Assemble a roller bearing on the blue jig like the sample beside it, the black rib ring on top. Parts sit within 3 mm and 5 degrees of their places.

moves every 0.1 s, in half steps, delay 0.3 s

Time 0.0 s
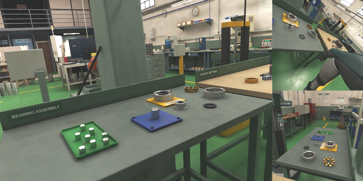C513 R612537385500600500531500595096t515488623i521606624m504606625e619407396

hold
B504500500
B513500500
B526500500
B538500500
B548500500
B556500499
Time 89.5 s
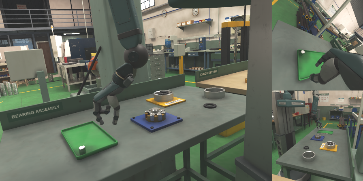C513 R468557393500600500401500516018t515524625i516570626m506544574e494416392

R462526463499492502500
R484526483
R496520494
R499512497500500500500
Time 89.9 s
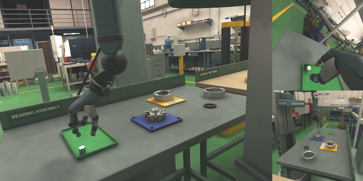C513 R455560382500600500400500506018t515524625i516570626m506544574e492418384

hold
hold
R502500501
hold
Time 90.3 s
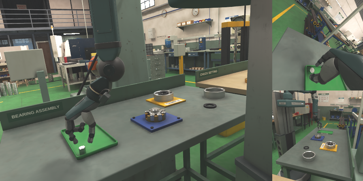C513 R454564381500600500400500505018t515524625i516570626m506544574e492423382

hold
R500500500
R496506500
R491518500
R490524502
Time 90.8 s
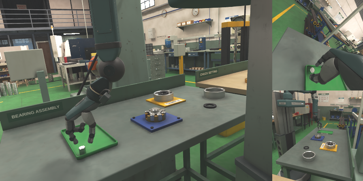C513 R454564381500600500400500505018t515524625i516570626m506544574e492423383

R495524502
R497518501t500506500i500494500
R500510500
Rt500505500i500493500
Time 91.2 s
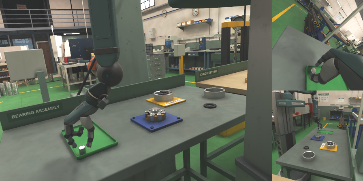C513 R453568381500600500400500505018t515524625i516570626m506544574e492428383

Rt500505500i500493500
Rt500505500i500493500
Rt500502499i500495499
Rt501508497i502490496m500500499
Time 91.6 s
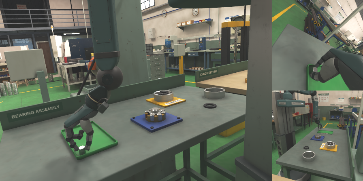C513 R452570381500600500400500505008t515530625i515563626m506544574e492429383

Rt501514495i503485494m500500497
R500500500t502517494i503485494
Rt501517495m500500497
Rm500500497
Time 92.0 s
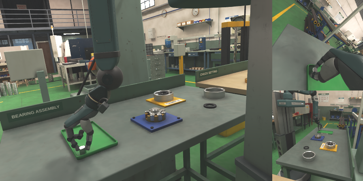C513 R452570381500600500400500505007t515530624i516560625m506544573e492429383

Rm500500497
hold
R500490500t502516495i502484494m500500497
R500474500
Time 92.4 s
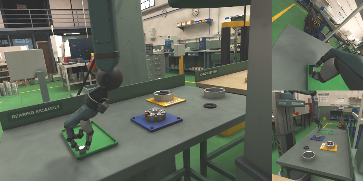C513 R452570381500600500400500505006t515531624i517560625m507544569e492429383

R504450504
R513424511500502500500m500500497
R530426529500508500500
R555456555500514500500
